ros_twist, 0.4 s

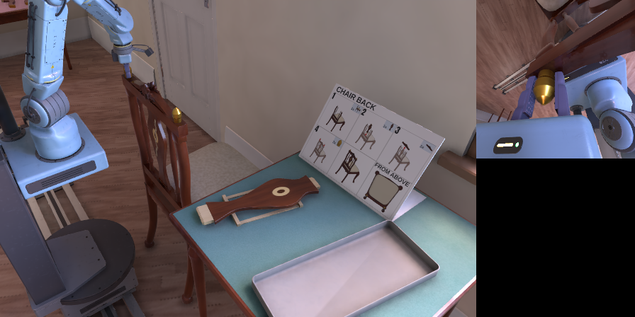R 375 65 981, 0 -1 -100, -36 -93 1, 28. Base. Camera -69 -1271 1645, 45 64 -62, 81 -58 0

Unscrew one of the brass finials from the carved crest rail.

twist: {linear: {x: 0.021, y: 0.000, z: 0.001}, angular: {x: 0.00, y: 0.02, z: 1.58}}
gripper: {position: 0.000}
cmd_vel: {linear: {x: 0.000, y: 0.000}, angular: {z: 0.000}}
